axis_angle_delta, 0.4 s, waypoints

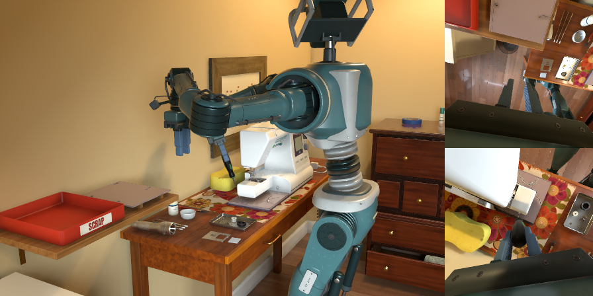R 507 -186 952, -27 -18 -95, -58 81 1, 25. L 357 329 1098, 0 0 -100, -1 -100 0, 23. Base. Camera -393 1389 1382, 49 -85 -21, -87 -50 -2

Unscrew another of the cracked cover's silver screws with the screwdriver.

right position: -0.1 0.1 0.0; rotation: -0.27 -0.17 -0.95 51.2; gripper: 0.0
left position: 0.0 0.0 0.0
